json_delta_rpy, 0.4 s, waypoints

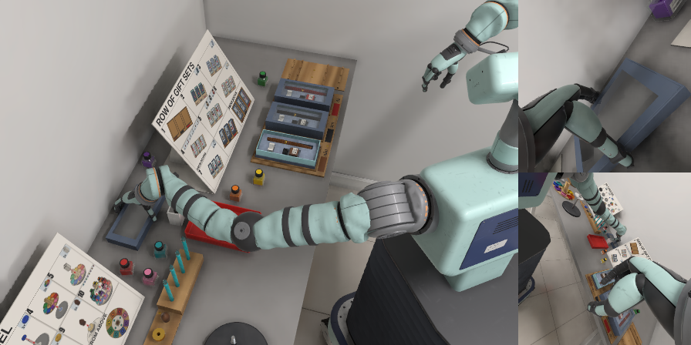R 358 -77 328, 0 0 -100, 9 100 0, 23, tips 12 15 105, 13 64 106, 5 36 62. L 461 736 13, -14 11 -98, -61 -79 0, 81, tips 12 17 101, 18 -92 103, 3 -89 105. Base. Camera -332 653 1142, 57 -21 -79, -35 -94 0

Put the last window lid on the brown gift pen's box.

{"right": {"position": {"x": 0.2, "y": 0.4, "z": 0.0}, "thumb": {"thumb_x": 0.7, "thumb_y": -0.8, "thumb_z": 0.0}, "index": {"index_x": 0.5, "index_y": 0.4, "index_z": 0.0}, "middle": {"middle_x": 0.0, "middle_y": 0.1, "middle_z": -0.7}}, "left": {"position": {"x": 0.3, "y": 0.2, "z": -1.1}, "grip": 0.96, "thumb": {"thumb_x": 1.0, "thumb_y": -9.9, "thumb_z": 2.5}, "index": {"index_x": -0.9, "index_y": 9.6, "index_z": 3.6}, "middle": {"middle_x": 0.0, "middle_y": -0.3, "middle_z": -0.5}}, "base": {"forward": -0.1, "left": 0.1, "turn_left": 0.0}}
